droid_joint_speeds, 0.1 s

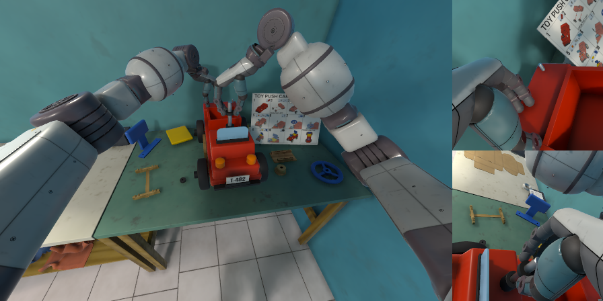R joints 92 35 -37 105 80 -95 -5, 708 -102 1165, -1 -2 -100, 48 88 -2, 22, tips 21 36 153, 34 80 155, 9 78 155. L joints 113 9 -73 45 83 -63 -12, 997 -54 1074, 0 0 -100, -72 70 0, 47, tips 21 -24 153, 34 -92 155, 9 -92 155. Torso joints 450. Base. Head -9 41. Camera 214 -13 1414, 74 -11 -66, -15 -99 0

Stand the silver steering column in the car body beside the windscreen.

[-0.03, 0.01, -0.01, 0.01, -0.02, 0.02, -0.01, 0.94, 0.000, 0.000, 0.000, 0.000, 0.000, 0.000, 0.000, 0.000, 0.000, 0.00, 0.00, 0.00, 0.00, 0.00, 0.00, 0.00, 0.60, 0.000, 0.000, 0.000, 0.000, 0.000, 0.000, 0.000, 0.000, 0.000, 0.000, 0.000, 0.000, 0.00, 0.00, 0.00]
